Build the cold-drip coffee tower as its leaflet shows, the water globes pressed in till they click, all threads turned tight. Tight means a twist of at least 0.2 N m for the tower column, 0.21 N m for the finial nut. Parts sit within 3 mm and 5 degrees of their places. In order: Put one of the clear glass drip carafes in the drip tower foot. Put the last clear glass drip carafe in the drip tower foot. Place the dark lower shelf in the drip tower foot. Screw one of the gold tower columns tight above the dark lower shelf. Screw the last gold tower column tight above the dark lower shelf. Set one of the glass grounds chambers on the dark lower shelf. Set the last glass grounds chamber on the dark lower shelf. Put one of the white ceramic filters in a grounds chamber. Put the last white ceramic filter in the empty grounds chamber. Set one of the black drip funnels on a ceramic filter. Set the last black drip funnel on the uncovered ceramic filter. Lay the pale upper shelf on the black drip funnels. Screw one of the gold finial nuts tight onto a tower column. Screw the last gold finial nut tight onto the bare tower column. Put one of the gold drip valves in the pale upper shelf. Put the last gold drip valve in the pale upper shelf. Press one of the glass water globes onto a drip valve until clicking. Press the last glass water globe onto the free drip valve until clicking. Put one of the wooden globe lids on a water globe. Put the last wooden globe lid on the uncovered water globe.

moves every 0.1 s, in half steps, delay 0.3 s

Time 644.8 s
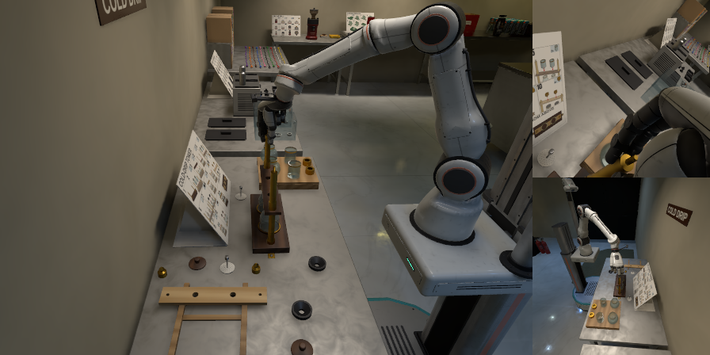C532 R504633538500600500468500595008t513553674i534577676m509587678r485561580l469559573e597523457

Rt500498500i499502500m500502499
Rt501495500i500505500m500504499r500500501l500500501
Rt504494501i500509501m500504499r500500504l500500504
Rt506494502i500510501m500502500r500499506l500499505
Rt506496501i499509501m500498500r500498505l501498505
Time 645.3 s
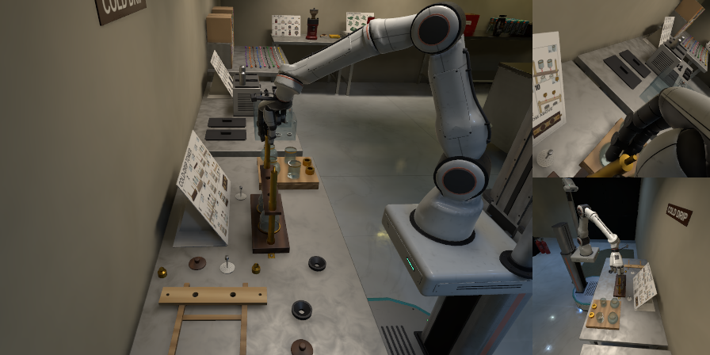C532 R504633538499600500470500595015t513549675i534581677m509590678r485561580l469559573e597523457

Rt504496501i499504501m500499500r501495506l501499504
R501488498t502495500i499504500m500503500r500496506l502497505
R501476498t501495500r500498505
R502466499t501497500i500502500r500500503l501498504
R502464499r500501502
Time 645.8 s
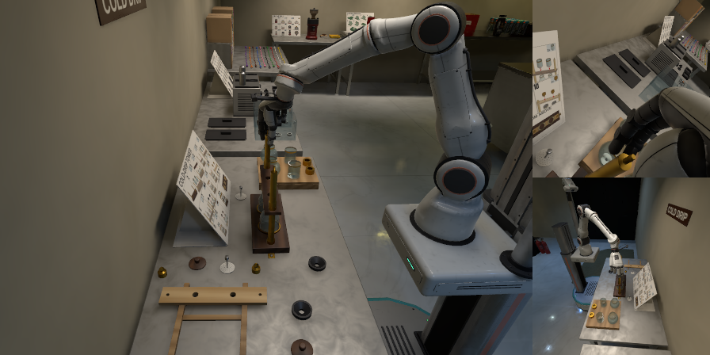C532 R505633538500600500470500595029t520542676i534593678m509592678r486557588l469557579e597523457

R502454501r500501502l500500502
R503446503t500498500i500502500m500501500
R508448512500504500500t500493500i500507500m500507500
R513460523499506498500t500487500i500513500m500512500
R516480535499508498500t500484500i500516500m500516500
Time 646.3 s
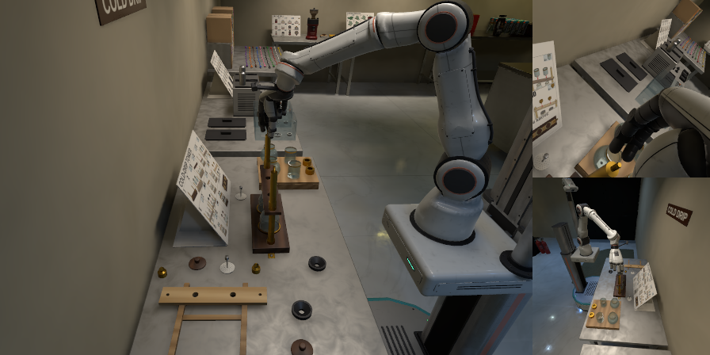C532 R505623538500600500470500595036t521538676i534595678m509596678r486557593l470555584e600522455

R519494545500510500500i500511500
R523512554500516500500
R528522563500520500500
R530536571502526499500
R531544574502528499500
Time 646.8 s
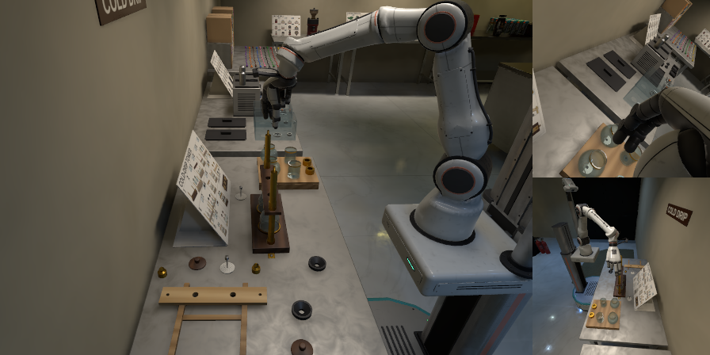C532 R508617547500600500477500597070t521521676i534612678m509613678r486557593l470555585e600522457

R531554574502530499500
R533560576502532501500
R531562574502532501500
R531562574502532499500
R531564574502534499500
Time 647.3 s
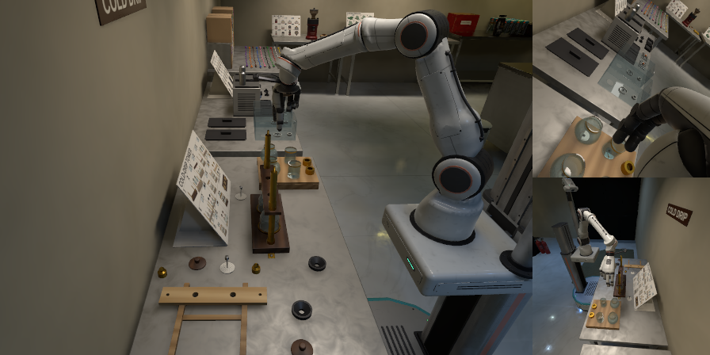C532 R516629567500600499502501600072t521520676i534613678m509613678r486557593l470555585e593528468

R530566573504532499500
R530566571504532499500
R530566571504532499500
R530566571504530499500
R530568571502530501500
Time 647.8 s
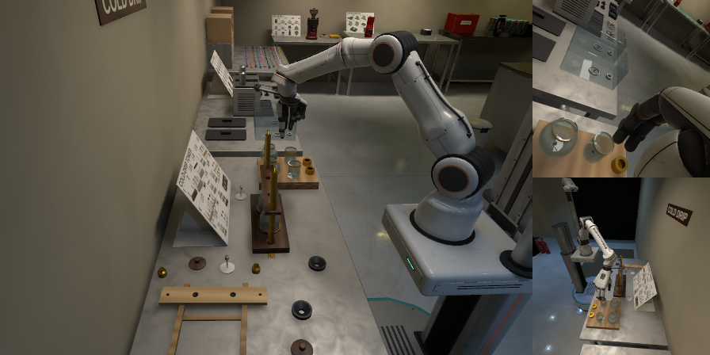C532 R524646588500600499532501595072t521520676i534613678m509613678r486557593l470555585e584542483

R528566565502524501500
R527566559502518499500
R518558543504512499500
R511546526
R505522509
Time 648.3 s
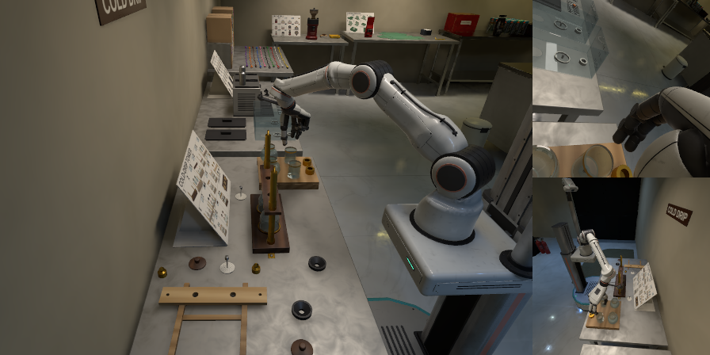C532 R532665607500600499556501583072t521520676i534613678m509613678r486557593l470555585e579564499

R502506501502500501500
hold
hold
R502520499
R502540499
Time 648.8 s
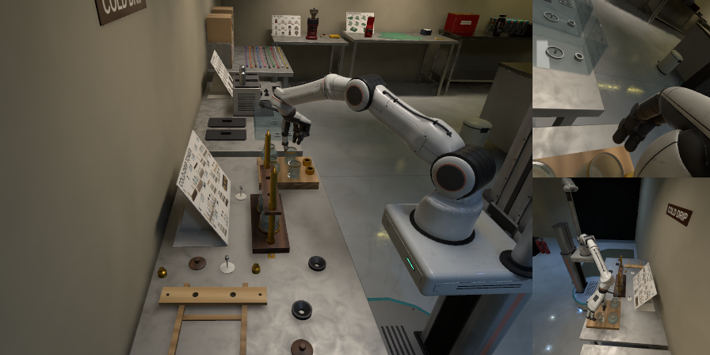C532 R533673612500600500559500581072t521520676i534613678m509613678r486557593l470555585e577576504

R502544499
R500526500
R501514498
R501508498
hold
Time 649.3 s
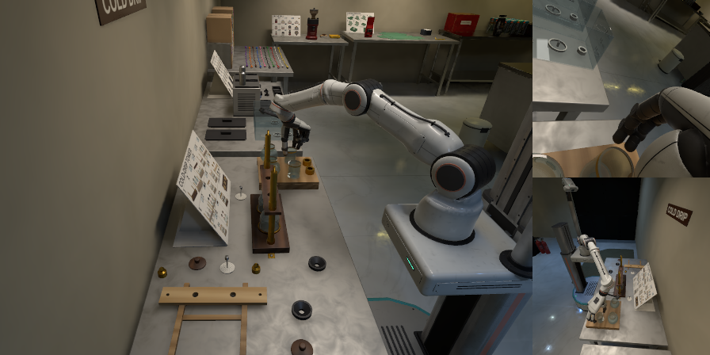C532 R534681612500600500559500581072t521520676i534613678m509613678r486557593l470555585e577580505

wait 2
Rt500507500i500495500m500495500
hold
Ri500495500m500495500
Rt500504500i500495500m500495500
Ri500495500m500495500
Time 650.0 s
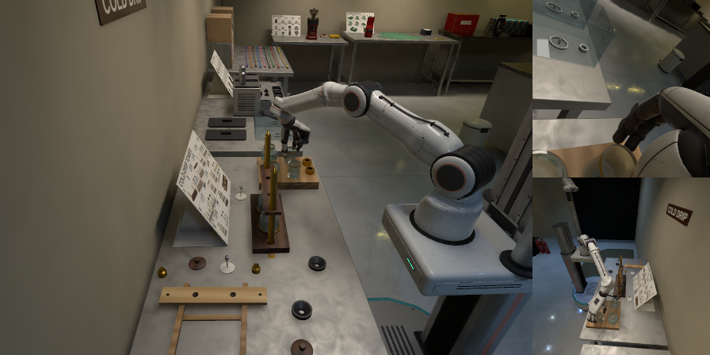C532 R533683612500600500559500581070t521521676i534612678m509612678r486557593l470555585e576581505

Rt500503500i500495500m500495500
Rt500498500i500495500m500495500
Ri500495500m500495500
Rt500501500i500499500m500499500
Rt501510499i500498499m500498499r500500499l500500498
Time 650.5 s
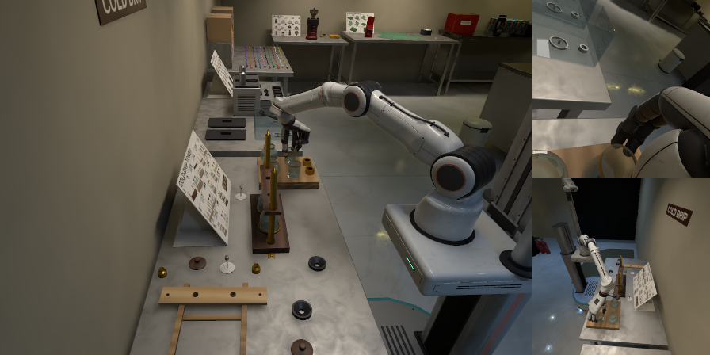C532 R533683612500600500559500581054t521528676i534603678m509603678r486557593l470555585e576581505

Rt502518498i499496499m499496498r500500496l501500496
Rt502521496i499492498m499492497l501501496
R502492499t501518496i499491498r500500496l501501496
R502478499t501519496i499489498m500490497r500500496l501501496
R501464498t501518497r500500496
R503454497r500501496l501501497
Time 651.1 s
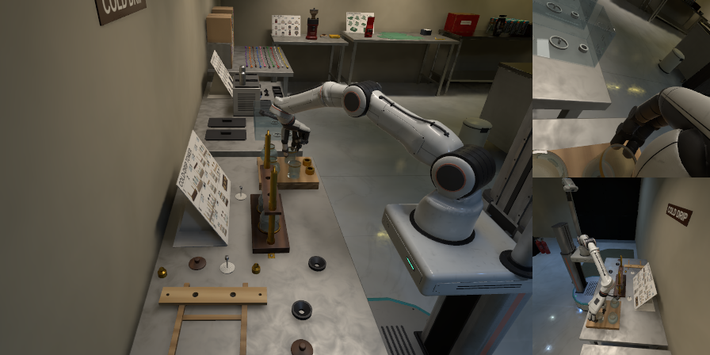C532 R533683612500600500559500581050t521530676i534602678m509602678r486557590l470556581e576581505

R504448491r500501496l500501497
R507442481
R510440468500502500500r499501496l500501497
R516442452498504499500
R520446436498506499500
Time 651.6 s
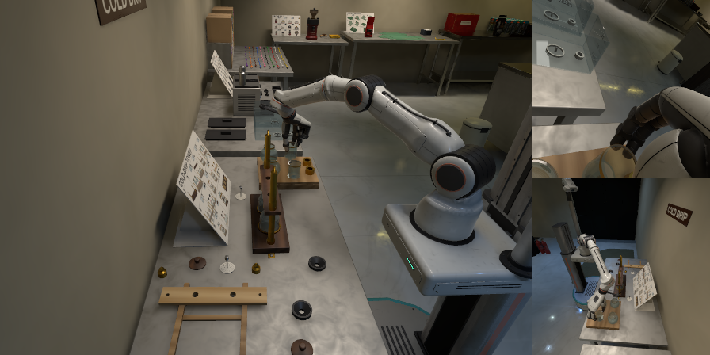C532 R534674612500600500559500581050t521529676i534601678m509601678r486557584l470557576e578575504

R524450423500508500500r500502498l500501499
R527456411500508500500
R530460407498510499500
R529462403497510497500m500491498r499502499
R523466404498510499500
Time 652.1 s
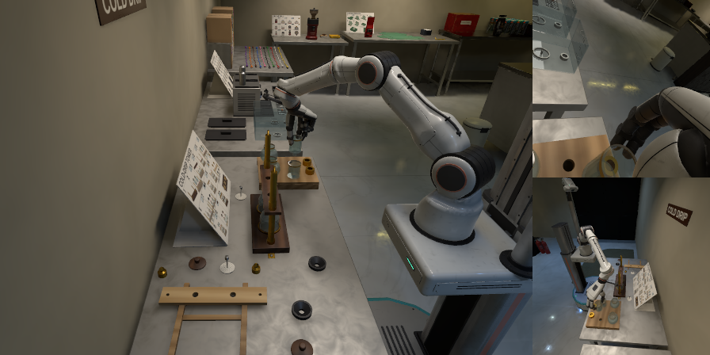C532 R538660598499600501562500578050t521529676i534601678m509601678r486558581l469559573e582555494

R516468406496510499500
R507468411496510499500
R495468416497510497500
R488470418497508497500
R479470423498508499500
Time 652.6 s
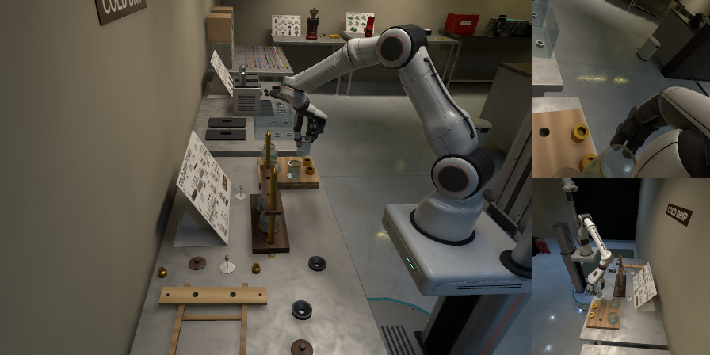C532 R544650573499600501569500573050t521529676i534601678m509601678r485561579l469559572e588536479

R471470427498508499500
R462470432496508499500
R452472432496508499500
R442470433498508501500
R432470434498510501500
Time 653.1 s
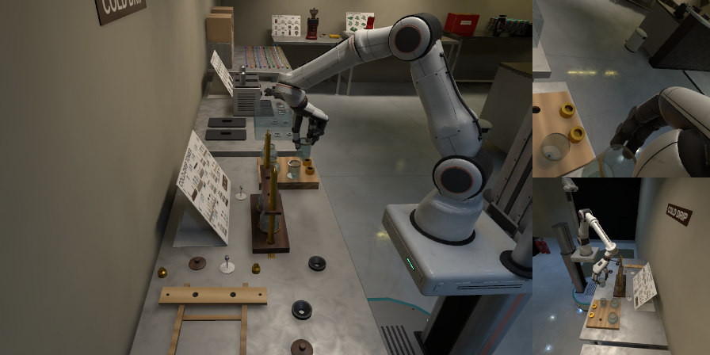C532 R541642552500600501574499567050t521529676i534601678m509601678r485561579l469559572e590530468

R426472433498510501500
R424476434498508501500
R427484437498508501500
R435492445496506501500
R446506455496504501500
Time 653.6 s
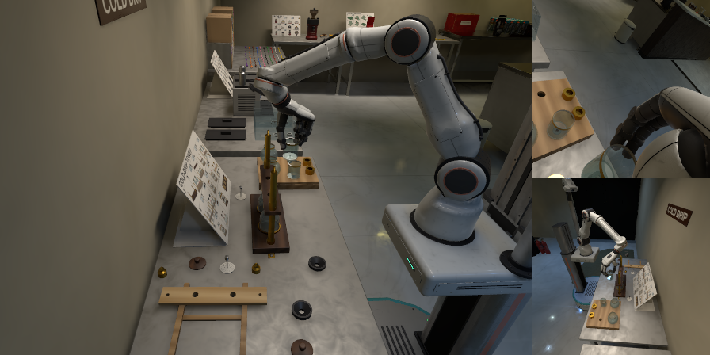C532 R525635534500600501580499560050t521529676i534601678m509601678r485561579l469559572e584531462

R457520464
R473532476
R486538487
R496530495
R499516498
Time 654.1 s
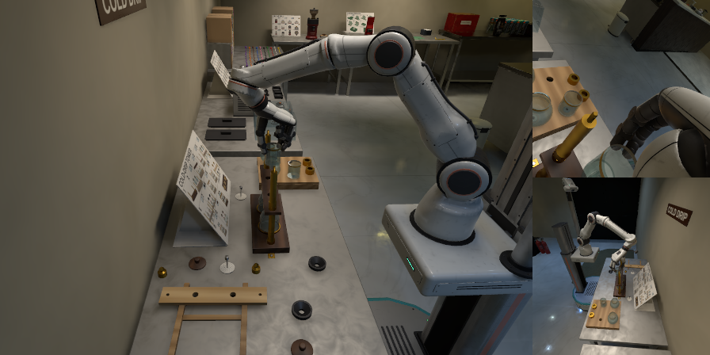C532 R509635521501600500583499556050t521529676i534601678m509601678r485561579l469559572e574537460

hold
hold
hold
hold
hold
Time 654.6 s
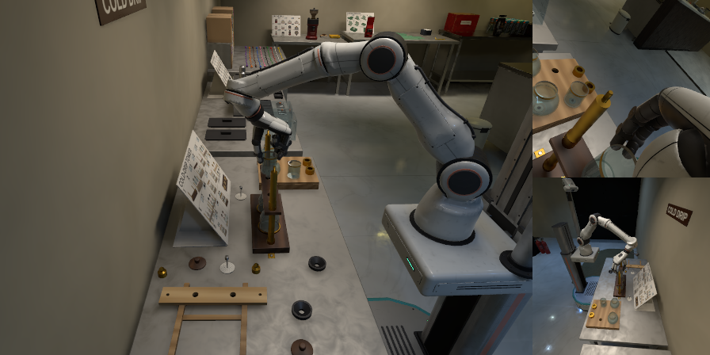C532 R506641519500600500583500556050t521529677i534601678m509601678r485561579l469559572e571540460

hold
R502496501
hold
R502498499
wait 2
R502500499
R501506498
R501508498
R501510498
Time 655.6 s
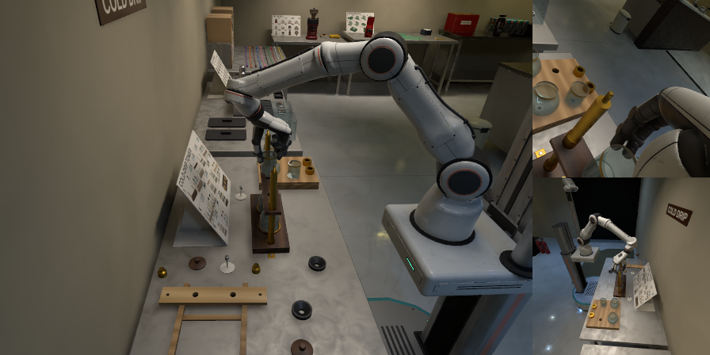C532 R506641519500600500583500556050t521529677i534601678m509601678r485561579l469559572e571540460

R502518499
R502526499
R502524499
R504516499
R504506499500500500500
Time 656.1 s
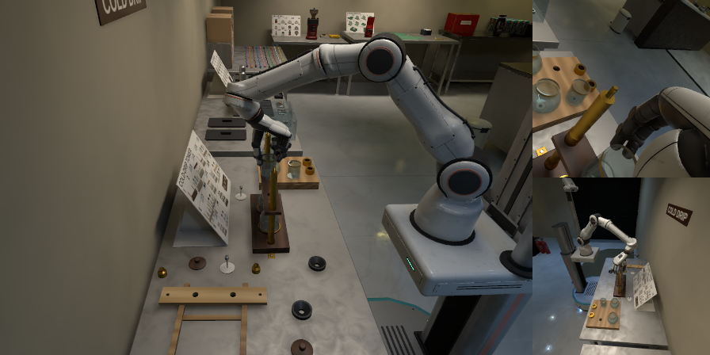C532 R506645519500600500583500556050t521529677i534601678m509601678r485561579l469559572e570541460

R502502499
hold
hold
R502500499t501515497i499493499m500493498
Rt500505499i500498499m500498499
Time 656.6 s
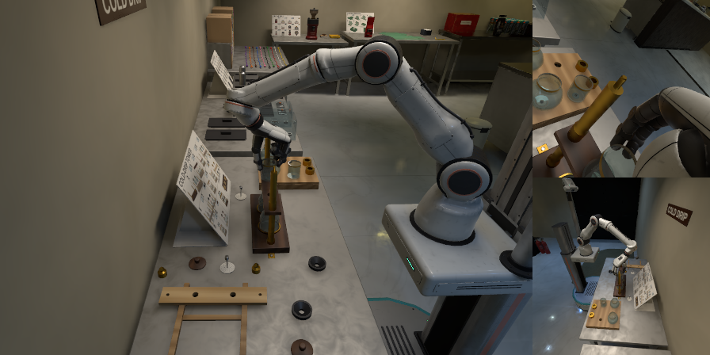C532 R506649519500600500583500556050t521529676i534601678m509601678r485561579l469559572e569542461

Rt500499500i500501500m500501500
Rt500499500i500501500m500501500
Rt500498500i500502500m500502500
Rt500498500i500502500m500502500
Rt500495500i500506500m500507500r500499502l500499502
Rl500500504
Rt501498500m500504500r500497508l500499505
Rr500498506l501497508
R502496499t501499500i500503500m500502500r500499504
R502486499t500496500i500505500m500504500r501498505l501499503
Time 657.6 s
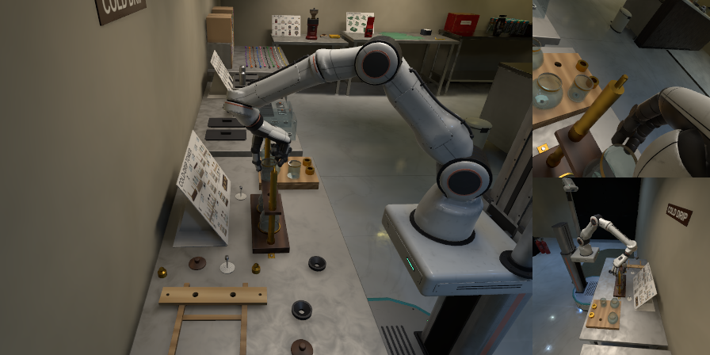C532 R506649519500600500583500556064t520523676i534608678m509609678r486560582l468559575e569542461

R502472499l501500502
R504460499r500498504l501500502
R506452500r500500503
R513452509502498499500l501500502
R523458516500494500500r500501502
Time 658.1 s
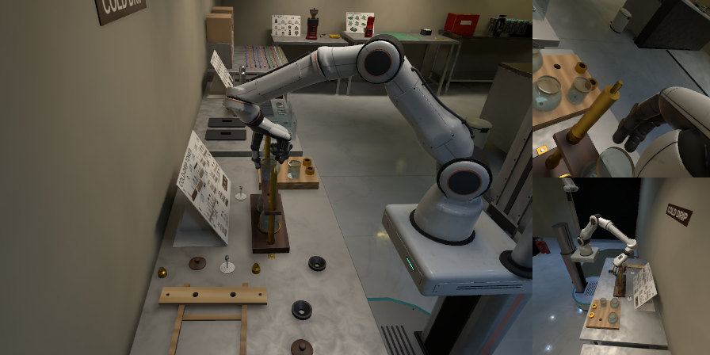C532 R506646519500600500583500556071t521520676i534613678m509613678r487556591l469556582e569542461

R537474527499490498500
R548490537499488498500
R558510546500484500500
R569522554502478499500
R568530558502474499500
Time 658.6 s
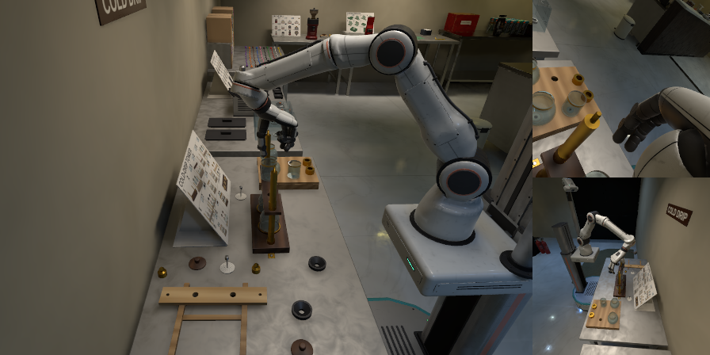C532 R512636524501600500580500561072t521519676i534613678m509613678r486557594l470556585e576536460

R563532562502474501500
R554536568502476501500
R545536573502476499500
R535538580502474499500
R525536582502474501500
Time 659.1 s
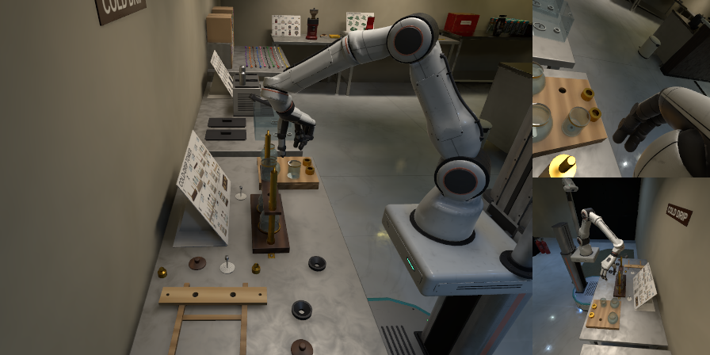C532 R529644540500600499565500576072t521519676i534613678m509613678r486557594l470556585e586530462

R517538584502474501500
R510540589502474501500
R506544583504476501500
R505548569504478501500
R502554553504482501500
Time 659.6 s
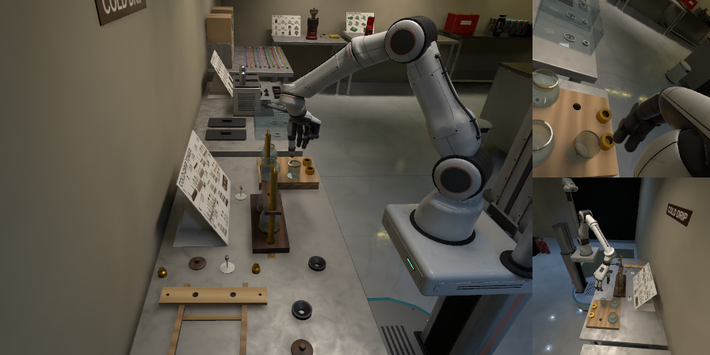C532 R536654562500600498544501590072t521519676i534613678m509613678r486557594l470556585e589532471

R502554539504488501500
R500552523502494501500
R501544510503498503500
R501526502
hold
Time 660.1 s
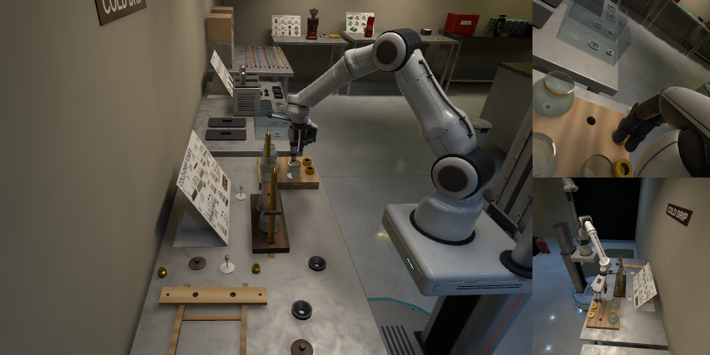C532 R536668578501600499528501596072t521519676i534613678m509613678r486557594l470556585e586541483

hold
hold
R499520498
R499540498
R499544498
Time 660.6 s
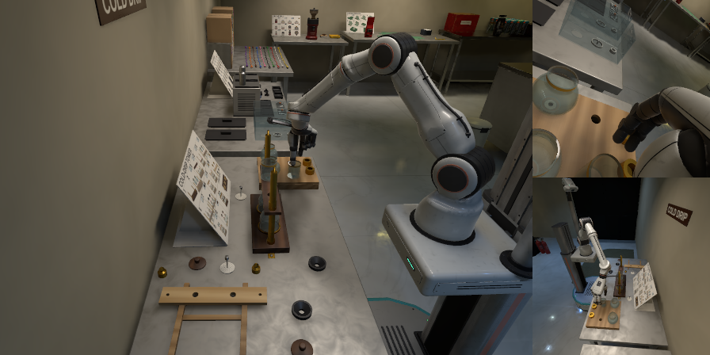C532 R536673579500600500528500596072t521519676i534613678m509613678r486557594l470556585e585543485

R499528498
R499514498
R501508498
hold
hold
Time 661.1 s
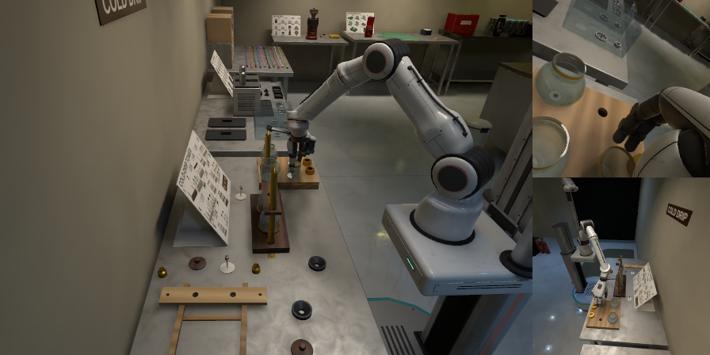C532 R536682578500600500528500596072t521519676i534613678m509613678r486557594l470556585e583548488

R502498499
hold
Rt500503500i500497500m500497500
Rt500505500i500495500m500495500
Rt500505500m500495500
Rt500504500i500495500m500495500
Rt500504500i500495500m500495500
